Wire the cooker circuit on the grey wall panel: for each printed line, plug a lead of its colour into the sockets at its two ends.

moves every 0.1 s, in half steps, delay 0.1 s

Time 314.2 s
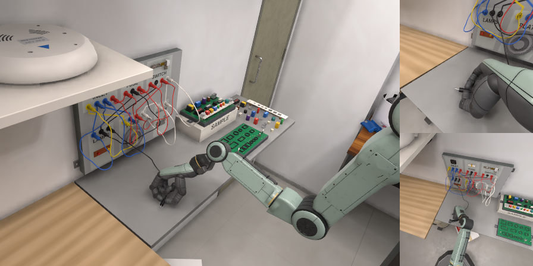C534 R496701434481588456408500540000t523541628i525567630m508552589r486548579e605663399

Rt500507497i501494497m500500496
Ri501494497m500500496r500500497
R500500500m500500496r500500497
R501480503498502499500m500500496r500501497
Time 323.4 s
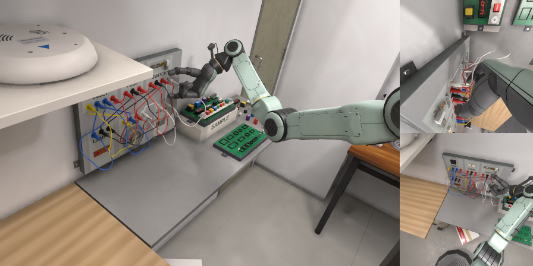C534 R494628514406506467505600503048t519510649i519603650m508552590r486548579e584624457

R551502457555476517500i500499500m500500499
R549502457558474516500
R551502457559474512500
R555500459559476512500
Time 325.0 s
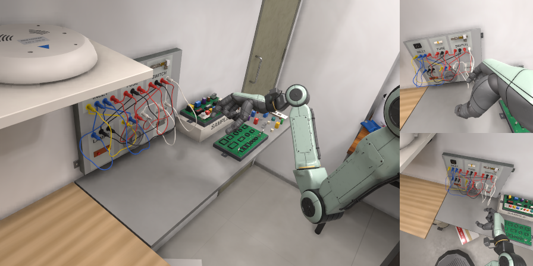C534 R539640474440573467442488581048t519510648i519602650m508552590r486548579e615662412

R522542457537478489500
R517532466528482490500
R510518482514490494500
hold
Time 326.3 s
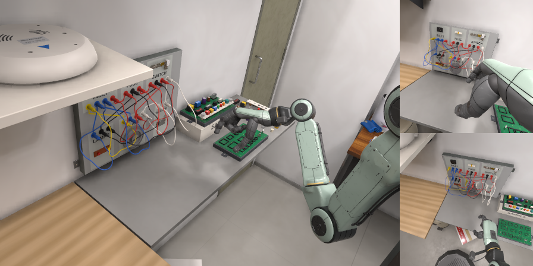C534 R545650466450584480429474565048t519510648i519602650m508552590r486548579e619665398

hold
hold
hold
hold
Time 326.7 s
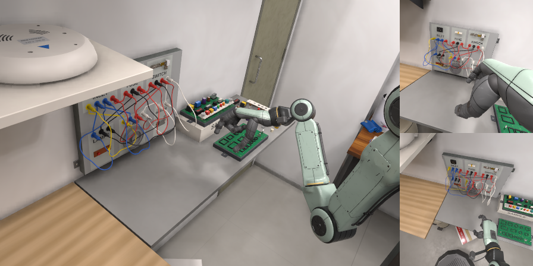C534 R545650466450584480429474565048t519510648i519602650m508552590r486548579e619665398

hold
hold
hold
hold
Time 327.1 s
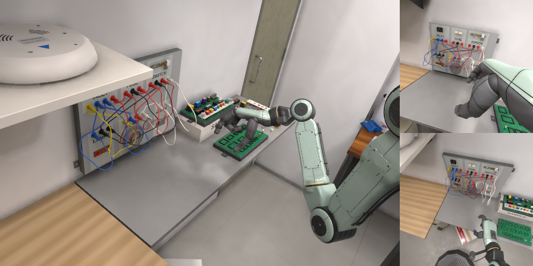C534 R545650466450584480429474565048t519510648i519602650m508552590r486548579e619665398

done
